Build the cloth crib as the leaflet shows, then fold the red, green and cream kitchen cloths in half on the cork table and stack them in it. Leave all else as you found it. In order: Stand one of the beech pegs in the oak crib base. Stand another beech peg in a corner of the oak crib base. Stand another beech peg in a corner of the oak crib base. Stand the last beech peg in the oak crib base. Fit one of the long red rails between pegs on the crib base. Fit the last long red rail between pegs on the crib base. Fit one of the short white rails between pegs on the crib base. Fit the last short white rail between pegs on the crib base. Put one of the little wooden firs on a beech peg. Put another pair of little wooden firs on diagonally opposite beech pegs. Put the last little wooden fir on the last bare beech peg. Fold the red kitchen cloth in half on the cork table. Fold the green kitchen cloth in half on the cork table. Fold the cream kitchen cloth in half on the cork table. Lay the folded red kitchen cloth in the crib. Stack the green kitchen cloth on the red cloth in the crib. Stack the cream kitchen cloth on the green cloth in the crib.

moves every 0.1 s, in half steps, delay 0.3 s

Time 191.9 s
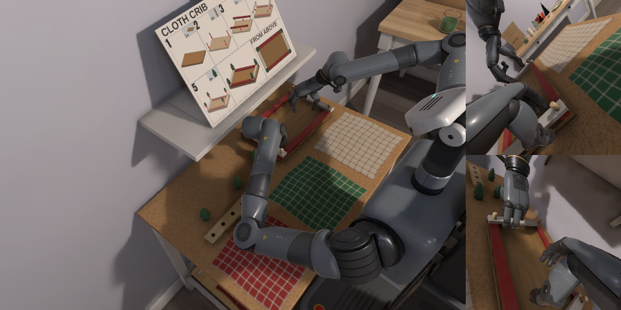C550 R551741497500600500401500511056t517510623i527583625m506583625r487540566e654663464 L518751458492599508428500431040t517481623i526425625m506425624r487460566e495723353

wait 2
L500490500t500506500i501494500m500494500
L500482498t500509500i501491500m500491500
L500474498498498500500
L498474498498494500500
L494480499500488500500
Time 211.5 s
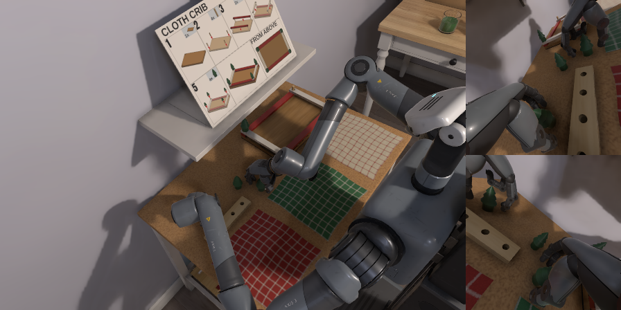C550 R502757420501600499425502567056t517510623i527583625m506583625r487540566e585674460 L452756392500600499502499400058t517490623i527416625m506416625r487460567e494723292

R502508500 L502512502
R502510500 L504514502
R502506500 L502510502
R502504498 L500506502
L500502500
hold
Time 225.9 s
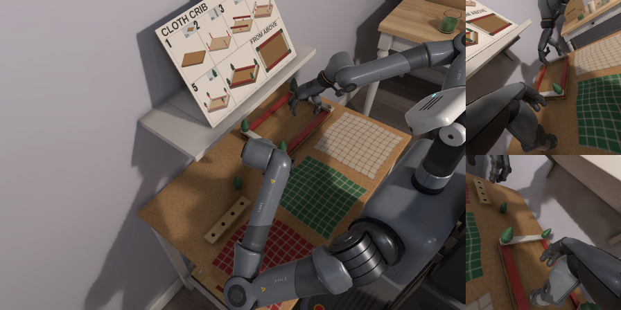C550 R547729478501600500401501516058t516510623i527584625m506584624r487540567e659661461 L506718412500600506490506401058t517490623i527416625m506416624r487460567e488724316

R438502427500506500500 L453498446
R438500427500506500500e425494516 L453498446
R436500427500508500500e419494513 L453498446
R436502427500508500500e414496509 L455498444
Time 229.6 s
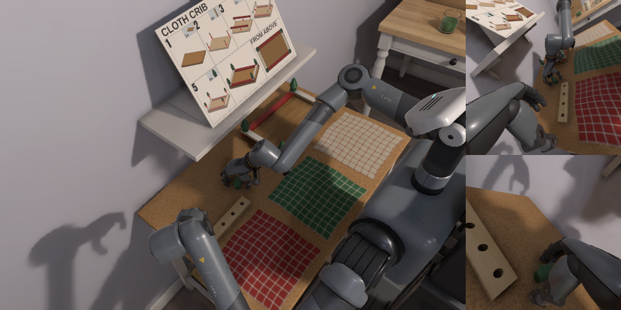C550 R482759423502600500407502537058t516510623i527584625m506584624r487540567e580679456 L457716354500600506490506401058t517490623i527416625m506416624r487460567e502722277

Rt500511500i499489500m500489500
Rt500512500i499489500m500488500
Rt500511500i499488500m500488500
Rt500510500i499488500m500488500
Rt500509500i499493500m500495500
Rt500503500i500495500m500496500
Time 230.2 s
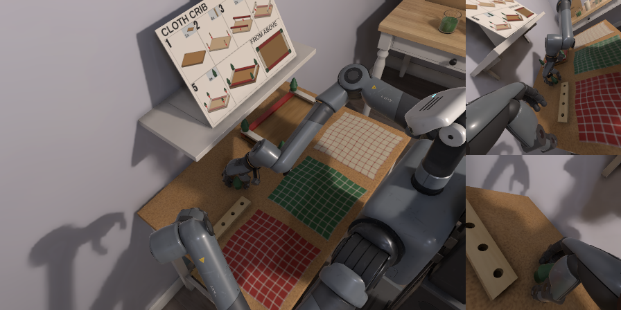C550 R482759423502600500407502536039t516519624i526575625m506574625r487540567e580679456 L457716354500600506490506401058t517490623i527416625m506416624r487460567e502722277

Rt501502499i500497499m500498499
Rt501508498i499494498m500494498r500500498
Rt501511497i500494498m500493497r500500497
hold
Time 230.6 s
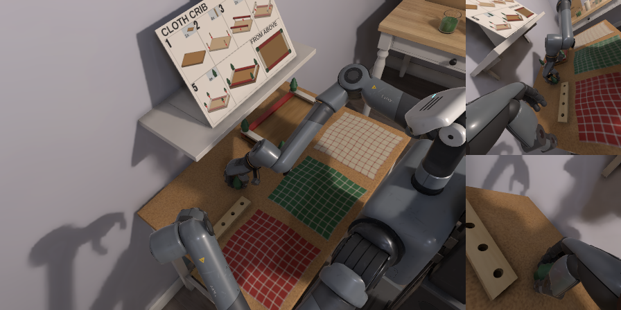C550 R482759423502600500407502536022t516527624i525565625m506566625r487540567e580679456 L457716354500600506490506401058t517490623i527416625m506416624r487460567e502722277

Rt501512497i499493499m500493498r500500497
Ri499493498r500500497
Rr500500497
Rr500500497
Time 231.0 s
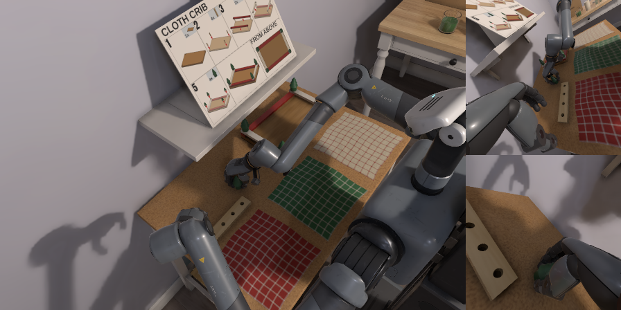C550 R482759423502600500407502537019t517528623i525563625m506564624r487540564e580679456 L457716354500600506490506401058t517490623i527416625m506416624r487460567e502722277

hold
Rt501510498i500495499r500501497
hold
Rm500494498
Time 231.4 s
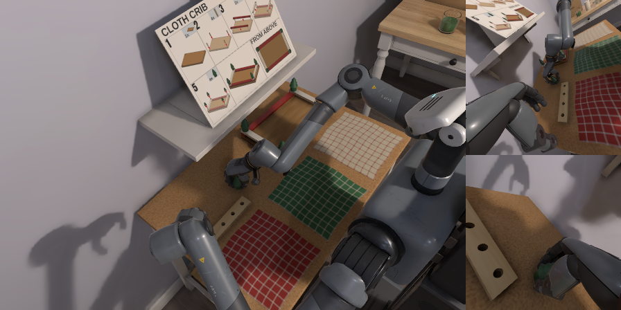C550 R482759423502600500407502537019t517528623i525563625m506564625r487540560e580679456 L457716354500600506490506401058t517490623i527416625m506416624r487460567e502722277

Rt500510498r500501499
Rt500509498m500495498
Rr500501499
Rt501508498i500496499r500501499
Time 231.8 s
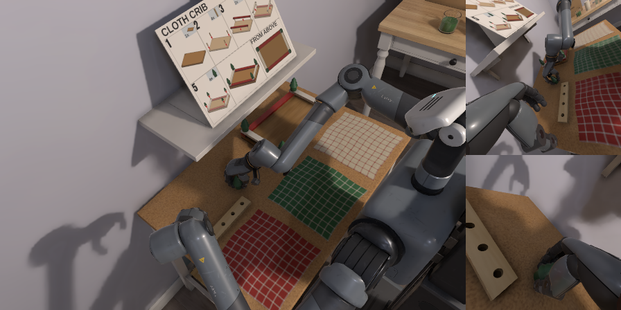C550 R482759423502600500407502536019t517527624i525563625m506564625r487541557e580679456 L457716354500600506490506401058t517490623i527416625m506416624r487460567e502722277

hold
hold
R502484500t500508498
R502466500500500504500
R506448501503500506500
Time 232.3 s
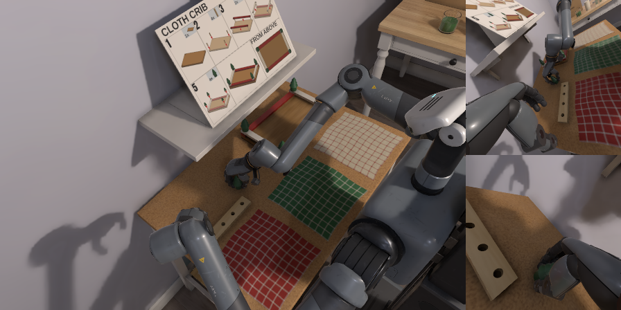C550 R482759423502600500407502536020t516527623i525563625m506564625r486543556e580679456 L457716354500600506490506401058t517490623i527416625m506416624r487460567e502722277

R512438505503500506500
R527434512503498506500t501509498e538456519
R546438520502496504500e552456526
R559440527500496502500t501510498i500495499m500494498e567458530
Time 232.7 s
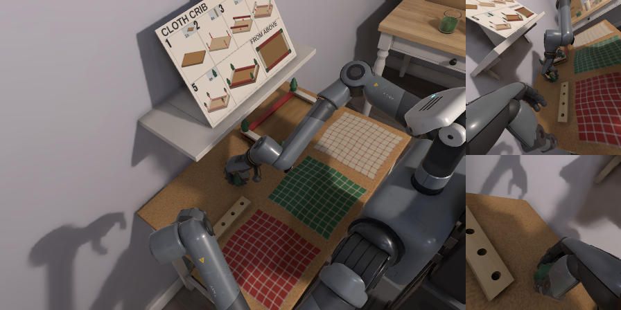C550 R483751423499600501407499537020t516527623i525563625m506564625r486543556e583674458 L457716354500600506490506401058t517490623i527416625m506416624r487460567e502722277

R567444532500496500500t501511497i500494498m500493497e577460530
R569448532500496500500t501513497e580464525
R567454534500494500500e584470521
R566464545500494500500t501514496m500493497e588476517
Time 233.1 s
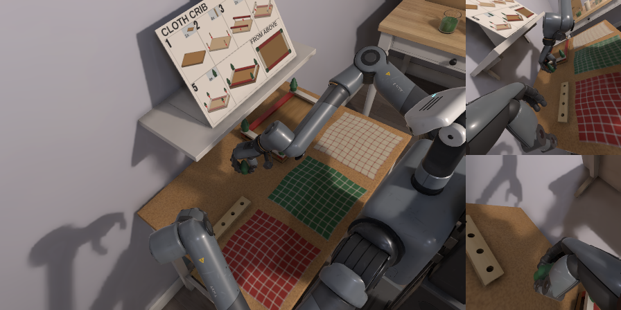C550 R491739427496600502406495535019t516527623i525563625m506564625r486543556e593667463 L457716354500600506490506401058t517490623i527416625m506416624r487460567e503721277

R567478552500496498500i500493498m500492497
R567488558500496498500
R566496563500494500500t501514496
R566498565500494500500
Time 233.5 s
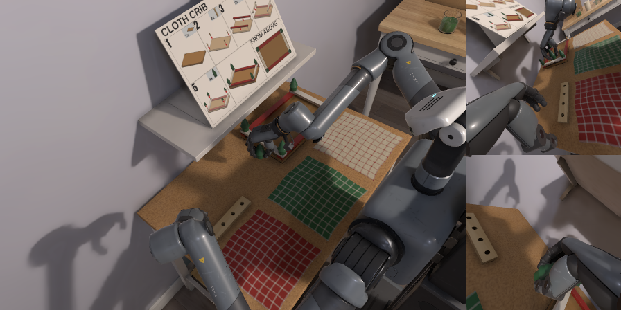C550 R506730435495600502405494531019t516528623i525562625m506564625r486543556e611661468 L457716354500600506490506401058t517490623i527416625m506416624r487460567e502722277

R566498565500494498500t501512497i500494498m500493497e588494492
R566498565500494498500t501511498i500495499e583494487
R564498565e581498483
R566504565500496500500t501513497i500494498e576500477
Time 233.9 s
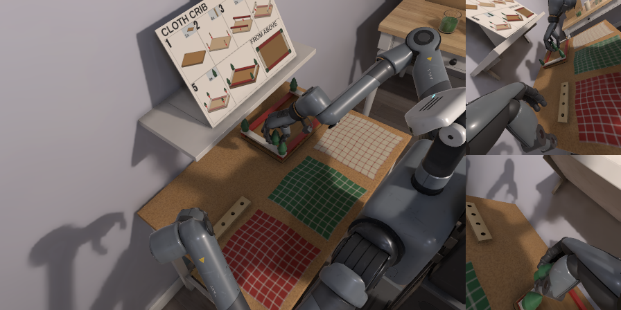C550 R520728448494600502404494527019t516528623i525562625m506564625r486543556e631661469 L457716354500600506490506401058t517490623i527416625m506416624r487460567e502722277

R566508563500494500500t501511497i500495498e572506476
R565514561500492498500t501510498i500496499m500494498e564510476
R565522561500492498500t501511498i500495499e556510477
R563524561500494500500t501513496i500494498m500493497e550508476
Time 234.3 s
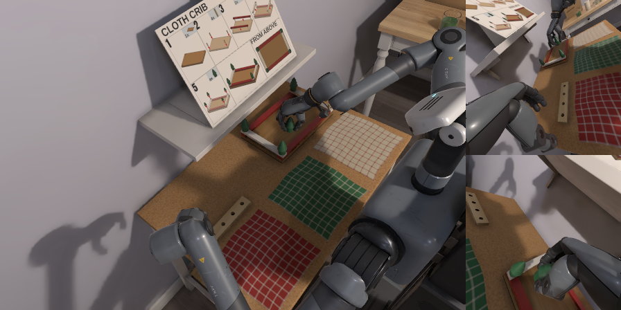C550 R534728462494600501403494524019t516527623i525562625m506564625r486543556e648660465 L457716354500600506490506401058t517490623i527416625m506416624r487460567e503722277

R565524561500494500500m500492497
R565522559500492500500t501512497
R565522561500494500500t501513497
R565522561502494500500t502516496i500493498m500491496
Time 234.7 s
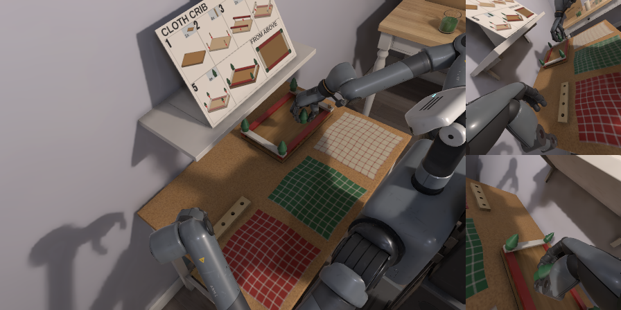C550 R548732475495600501402495519019t516528623i525562625m506564625r486543556e661662460 L457716354500600506490506401058t517490623i527416625m506416624r487460567e502722277

R564522563502494498500t501514497i500494499m500492497
R562520563500494498500t502515496i500493498
R560516563t501513497i500494499
R551514556i500494498
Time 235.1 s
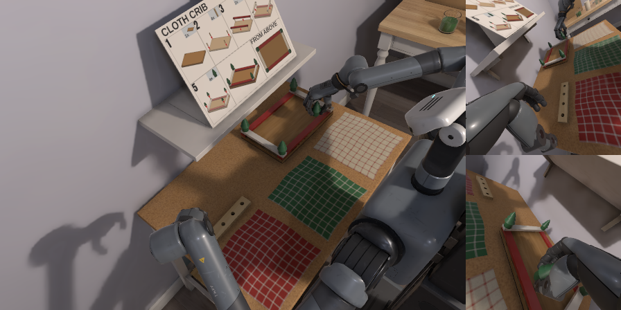C550 R562737487494600501401494514019t516528623i525562624m506564625r486543556e669664455 L457716354500600506490506401058t517490623i527416625m506416624r487460567e502722277

R540510545
R527506530t501508498i500497499m500494498
R518504521m500495498
R509502513
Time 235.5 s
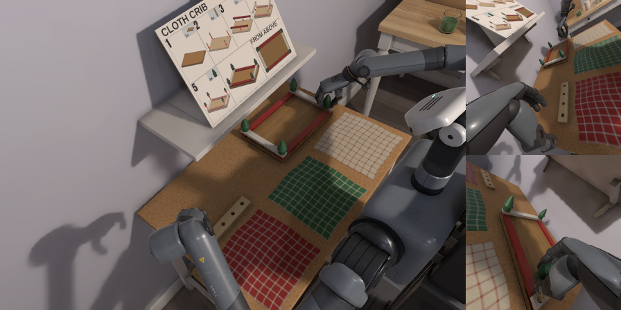C550 R575741500494600500401494511019t516528623i525562625m506564625r486543556e672665453 L457716354500600506490506401058t517490623i527416625m506416624r487460567e502722277

R507502507
hold
hold
R500500500
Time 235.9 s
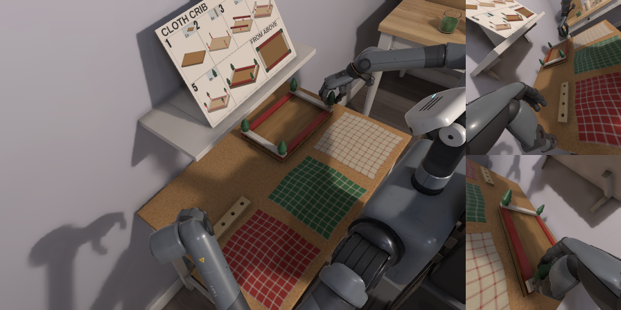C550 R579742505495600500401495511019t516527623i525562625m506564625r486543556e672665453 L457716354500600506490506401058t517490623i527416625m506416624r487460567e502722277

hold
Rt501510498i500496499m500494498
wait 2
Rm500494497
R498500502502500500500
hold
R496502502502500500500
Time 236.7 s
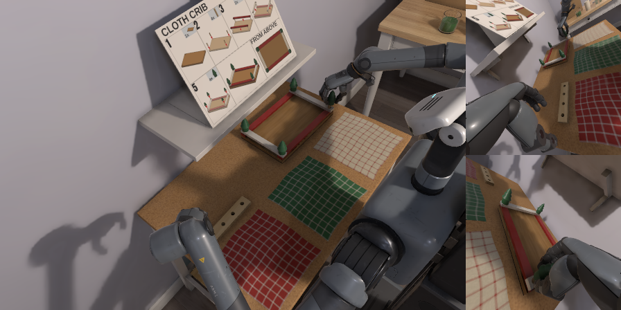C550 R580742506495600500401495511019t516528623i525562625m506564625r486543556e672665453 L457716354500600506490506401058t517490623i527416625m506416624r487460567e502722277

R496504502502500500500
R498506502502500500500
R500506500502500500500
R500508500
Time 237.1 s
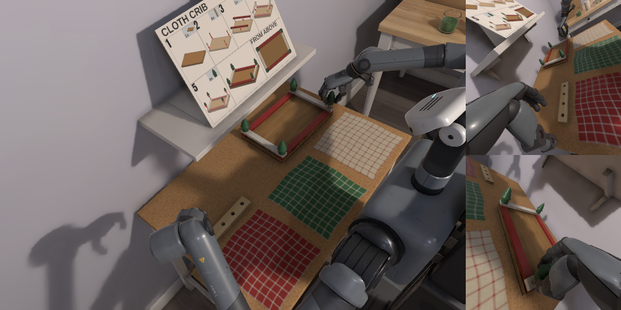C550 R579743506495600502401495511019t516528623i525562625m506564624r486543556e671665454 L457716354500600506490506401058t517490623i527416625m506416624r487460567e502722277

R502508500502500498500
R502508500
R500506498
R500504498
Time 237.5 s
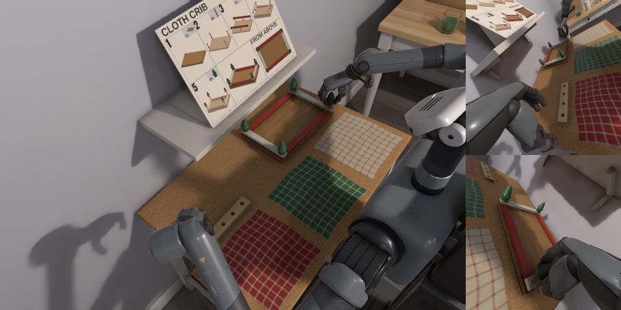C550 R579744506496600503401495511019t516528623i525562625m506564624r486543556e671665454 L457716354500600506490506401058t517490623i527416625m506416624r487460567e502722277

R500502500
hold
hold
R500500500
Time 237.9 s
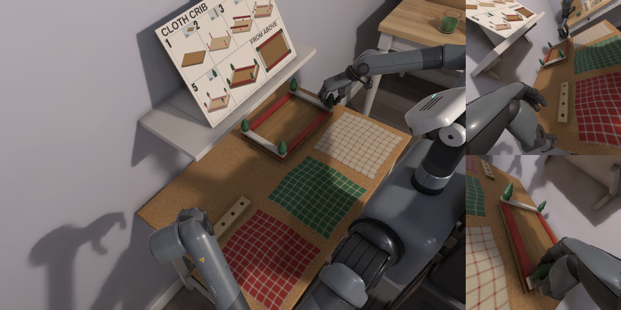C550 R579745506496600503401496511019t516528623i525562625m506564624r486543556e671665454 L457716354500600506490506401058t517490623i527416625m506416624r487460567e502722277

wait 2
R500502500
R500504500
R500508500
R500508500
R500510498
R500510498
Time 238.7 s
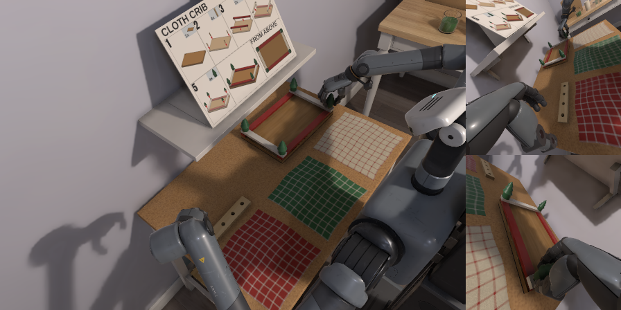C550 R579746506496600503401496511019t516528623i525562625m506564624r486543556e670665455 L457716354500600506490506401058t517490623i527416625m506416624r487460567e502722277

R500510500
R500506502
R500504500
Rt500510498m500493498
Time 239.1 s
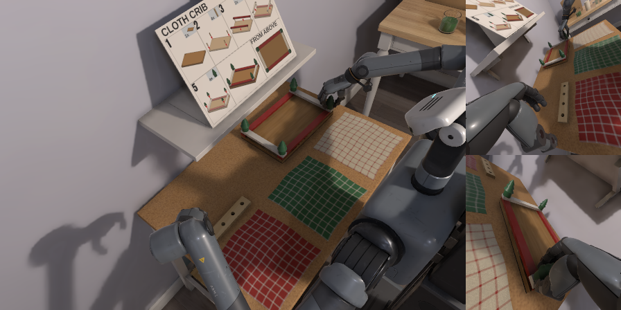C550 R579748506496600503401496511019t516528623i525562625m506564624r486543556e670665455 L457716354500600506490506401058t517490623i527416625m506416624r487460567e502722277

hold
Rt500512497i500495498m500493497
Rt500513497m500492497
hold
Rt501514496i500495499
Rt501515496i500494499m500491497
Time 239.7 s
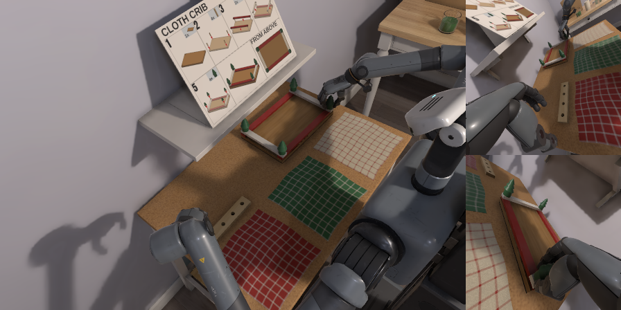C550 R579749506496600503401496511019t516528623i525562625m506564625r486543556e670665455 L457716354500600506490506401058t517490623i527416625m506416624r487460567e502722277

Rt501511497i500496499m500493497
Rt500503499i500498499m500498499
Rt500499500i500501500m500501500
Rt500499500
Rt500498500i500502500m500502500
Rt500498500i500503500m500502500
Rt500494500i501507500m500506500r500499502
Rt501490500i501512500m500511500r500499505
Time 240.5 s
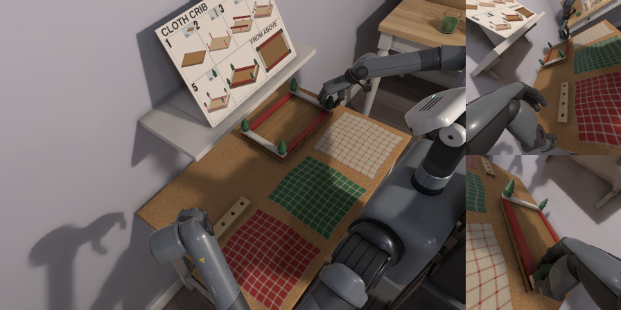C550 R579749506496600503401496511022t516526623i525563625m506565625r486543556e670665455 L457716354500600506490506401058t517490623i527416625m506416624r487460567e502722277

Rt501486500i502516500m500515500r500499505
Ri501513500m500512500r500499505
Rr500499505
Rr500499505
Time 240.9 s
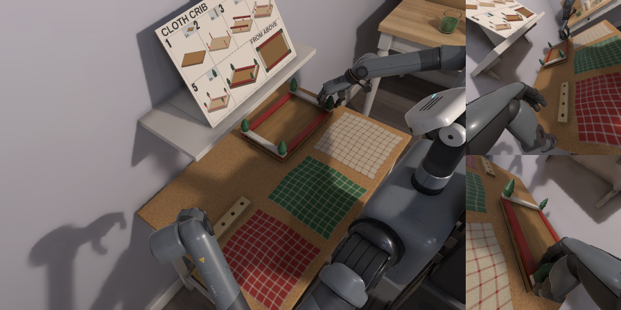C550 R579749506496600503401496511034t516520623i526571625m506572625r487542558e669665455 L457716354500600506490506401058t517490623i527416625m506416624r487460567e502722277

Ri500501500m500501500
hold
hold
R500498500
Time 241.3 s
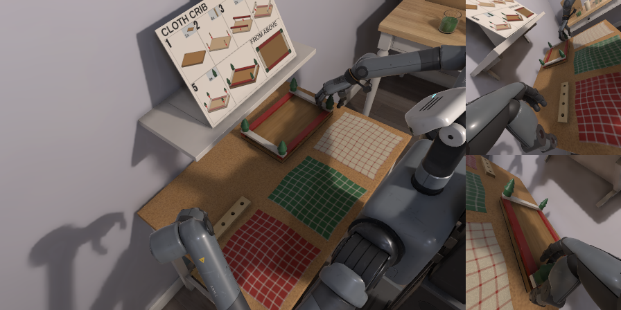C550 R579749506496600503401496511057t517510623i527583625m506583625r487541565e669665455 L457716354500600506490506401058t517490623i527416625m506416624r487460567e502722277

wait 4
R500496500e500492500 L500496500
R500484500e500480500 L500484500e500482500
R500468500e500466500 L500470500e500468500
R502454500e502458498 L500456498e498458500
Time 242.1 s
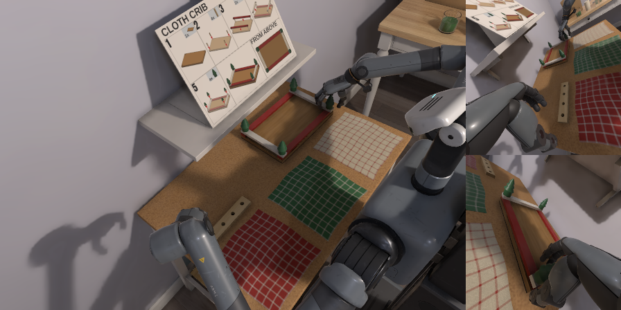C550 R579749506496600503401496511057t517510623i527583625m506584625r487540566e670665455 L457716354500600506490506401058t517490623i527416625m506416624r487460567e502721277

R502444500e506456496 L500444498e494452503
R500450500e504458498 L502450500e496454502
R500456500e500456500 L502454500e498456500
R500460500e500458500 L500460500e500458500
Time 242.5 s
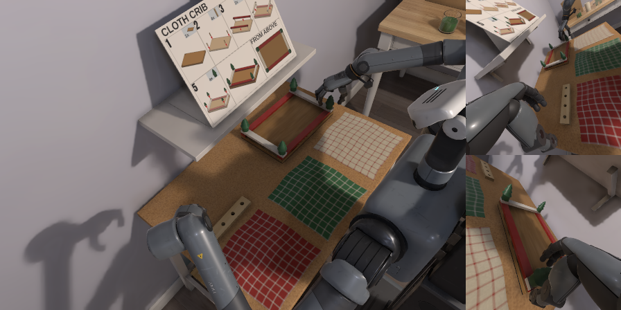C550 R579743506496600503401496511057t517510623i527583625m506584625r487540566e670659455 L457710354500600506490506401058t517490623i527416625m506416624r487460567e502716277

R498458500e500458500 L498460500e500458500
R500464498e500458500 L500464500e502460500
R498470500e496458502 L502470500e506464499
R500488500e496474502 Le504480500
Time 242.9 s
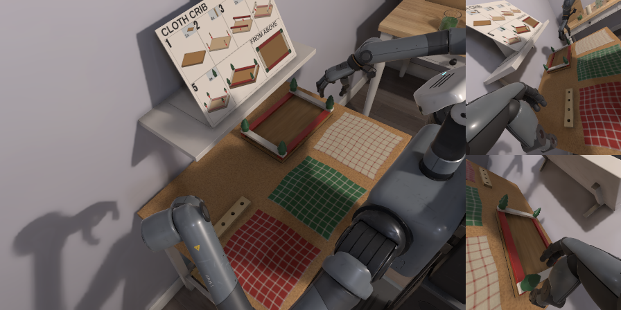C550 R579731506496600503401496511057t517510623i527583625m506584625r487540566e670648455 L457699354500600506490505401058t517490623i527416625m506416624r487460567e502704277

hold
hold
hold
R502498500 L500498500
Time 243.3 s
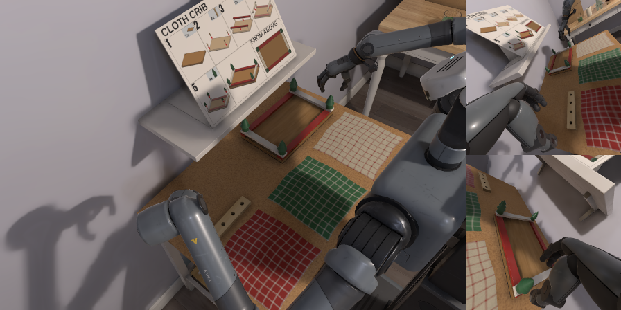C550 R579727506496600503401496511057t517510623i527583625m506584625r487540566e669642455 L457694353500600505490505401058t517490623i527416625m506416624r487460567e503699276

hold
B495500507
B485500521
R500498496 L502498496 B474499538
